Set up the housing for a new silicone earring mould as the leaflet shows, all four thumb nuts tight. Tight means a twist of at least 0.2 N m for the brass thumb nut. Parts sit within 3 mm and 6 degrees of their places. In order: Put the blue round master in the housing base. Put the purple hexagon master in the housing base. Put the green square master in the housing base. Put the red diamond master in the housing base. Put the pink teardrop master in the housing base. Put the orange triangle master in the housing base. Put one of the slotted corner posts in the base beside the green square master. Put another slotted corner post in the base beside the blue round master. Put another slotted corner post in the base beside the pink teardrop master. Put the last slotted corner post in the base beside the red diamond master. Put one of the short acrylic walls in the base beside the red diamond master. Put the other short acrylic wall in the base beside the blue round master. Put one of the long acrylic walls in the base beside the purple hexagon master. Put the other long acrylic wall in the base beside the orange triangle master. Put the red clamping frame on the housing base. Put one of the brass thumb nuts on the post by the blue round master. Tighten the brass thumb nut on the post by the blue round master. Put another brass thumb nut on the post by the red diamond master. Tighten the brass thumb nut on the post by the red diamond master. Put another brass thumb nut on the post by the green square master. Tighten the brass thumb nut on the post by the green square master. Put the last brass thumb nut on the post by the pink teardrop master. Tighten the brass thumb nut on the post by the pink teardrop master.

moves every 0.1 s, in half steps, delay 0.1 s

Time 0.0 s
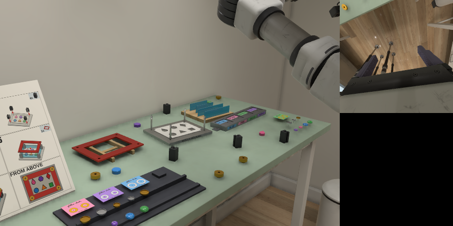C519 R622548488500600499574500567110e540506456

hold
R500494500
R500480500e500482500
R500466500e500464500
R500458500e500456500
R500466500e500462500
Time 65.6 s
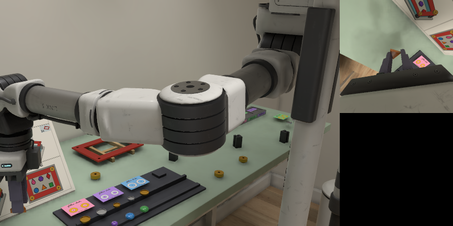C519 R433603413501600499484501599025e511541370

R553484595500490500500e493496505
R556496600500490500500
R556500600502490500500
R556502598502490498500
R556502598502490498500
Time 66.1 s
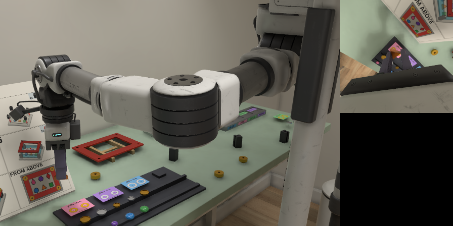C519 R448601439501600500475501597025e507541372

R556500598500490500500e465514532
R556500598500490500500e460514539
R556500598502490500500
R556502598502490500500
R556500598502490500500
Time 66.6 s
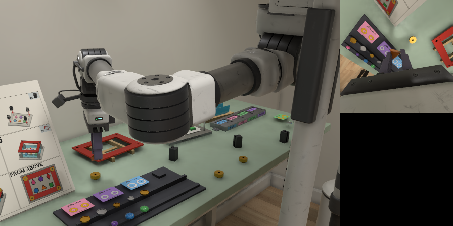C519 R461601463501600500467501594025e499543380

R556500598500490500500
R556500598500490500500e450514572
R556500598500492500500
R556500598502490500500
R556500598502490500500
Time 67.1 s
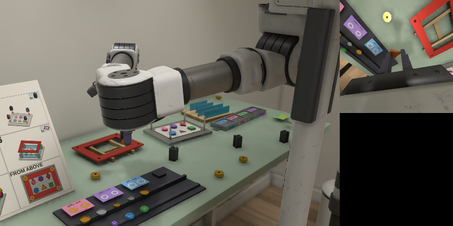C519 R475601489500600499459501591025e486545398

R556500598502490500500
R554500599502490500500e467512600
R554500599500490500500e472512606
R556500598500490500500e478508609
R556500598502490500500e486506608
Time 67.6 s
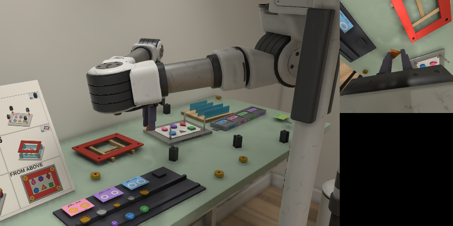C519 R491601518500600499449501586025e475547430

R556500598502490500500e492502608
R556500598502492500500e501504611
R556498598500492500500
R556498598502490500500
R555502596502490502500
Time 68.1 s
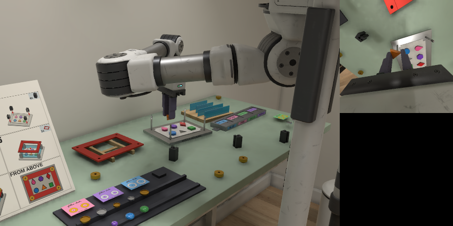C519 R504601541501600499443501582025e475547454

R548514585502492502500
R540530570502492500500
R523550544
R510564519e514536517
R500560504500500500500e508534501
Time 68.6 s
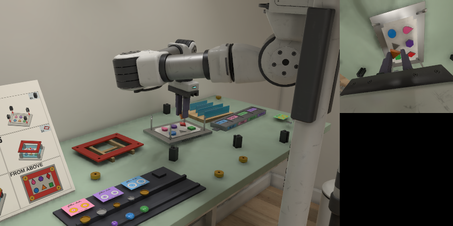C519 R514611559500600500437500578025e481551476

R500546500e506526499
R500528500
R500514500
hold
hold
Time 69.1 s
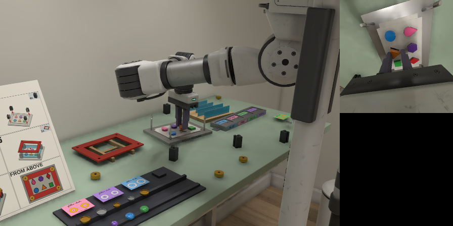C519 R515618559500600500437500578025e482555476

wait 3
R500506498
R502512498500502500500
R502514500
R500512500
R500510500
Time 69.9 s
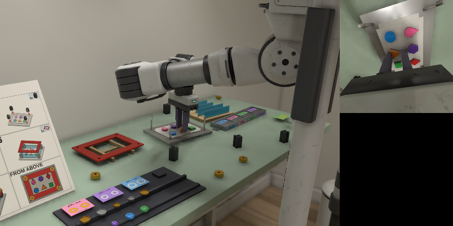C519 R515620559500600500438500579025e482556476

R500508500
hold
hold
hold
R500500500
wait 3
R500500500500500500510
R500500500500500500506
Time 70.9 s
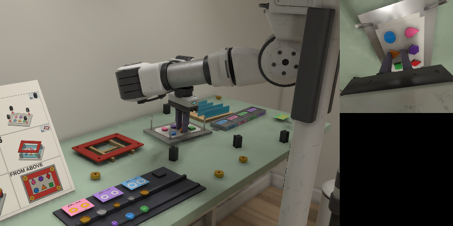C519 R515621559500600500438500579025e482556476

hold
hold
R500496500
R500488500
R504476498
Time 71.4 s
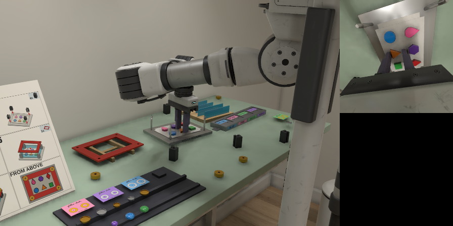C519 R515620559500600500438500579031e482556476

R511464493500502500500
R521460490500506500512
R538468482500510500500
R557480471500512500500
R574484461500516500500
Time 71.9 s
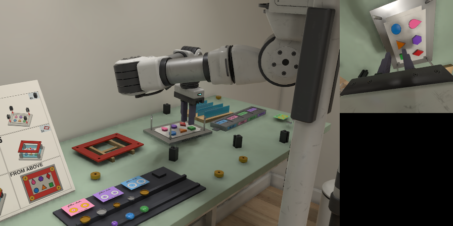C519 R523612555500600500443500582032e481552475

R588484456500520500500e505502509
R594482455500520500500e508506515
R594482455498520500500
R593482453498520498500
R589484454500520498500
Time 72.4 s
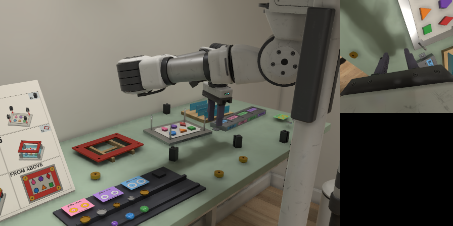C519 R544607545500600500458500591043e482552479

R582486458500518500500
R567494466500514500500
R538510482498508500500
R513520494
R504518500500502498500
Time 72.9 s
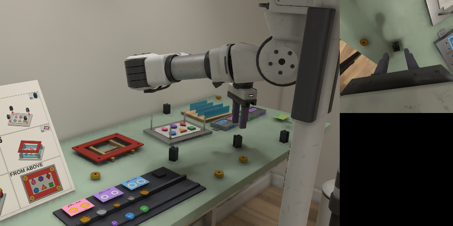C519 R561607536499600500469500595043e486552486

R500512500
R500504500500500500500
Re502510500
R500500500
hold
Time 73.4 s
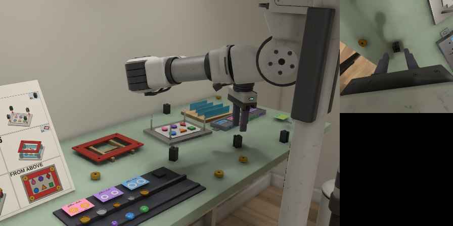C519 R561609536500600500469500595043e487554486

hold
R500512500500498500500
R498526500
R498532500500498498500
R500532500500498498500
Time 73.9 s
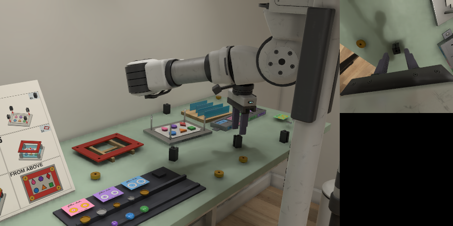C519 R561613536500600500468500595043e487556485

R500530500
R500528500
R500522500
R500518500
R500510500
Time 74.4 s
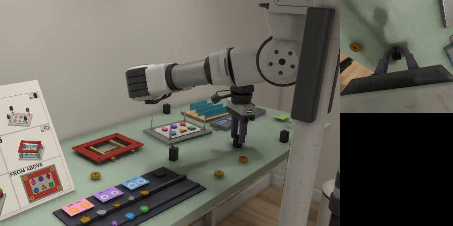C519 R561619536501600500468500595043e487559484

R500504500
hold
R500500500498500500470
hold
hold
hold
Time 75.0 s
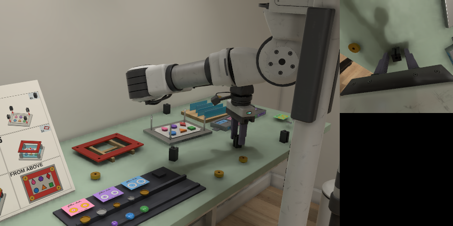C519 R561620536501600499468501595043e487559484

hold
hold
hold
hold
R500484500
R496464504500498500500
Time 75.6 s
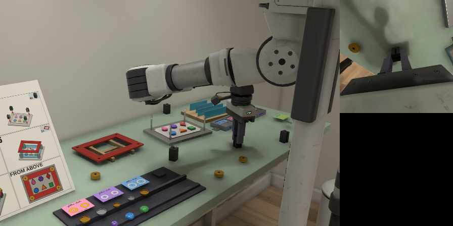C519 R561620536501600499468501595021e487559484

R482440518500494500500
R466430536500488500500
R450438556500480500500e494474503
R439454569500476502500
R434466576500474502500
